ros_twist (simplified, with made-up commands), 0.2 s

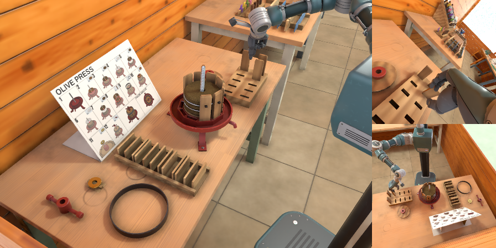R 596 -210 189, 0 0 -100, 49 -87 0, 25, tips 15 27 125, 24 67 126, 6 67 125, -10 40 66, -21 39 59. Base. Camera -67 821 838, 54 -52 -67, -69 -73 1

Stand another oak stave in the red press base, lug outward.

twist: {linear: {x: -0.027, y: -0.152, z: -0.045}, angular: {x: 0.02, y: -0.01, z: -0.54}}
gripper: {position: 0.025}
thumb: {thumb_x: 0.000, thumb_y: 0.000, thumb_z: 0.000}
index: {index_x: 0.000, index_y: 0.000, index_z: 0.000}
middle: {middle_x: 0.000, middle_y: 0.000, middle_z: 0.000}
ring: {ring_x: 0.000, ring_y: 0.000, ring_z: 0.000}
little: {little_x: 0.000, little_y: 0.000, little_z: 0.000}
cmd_vel: {linear: {x: 0.000, y: 0.000}, angular: {z: 0.00}}
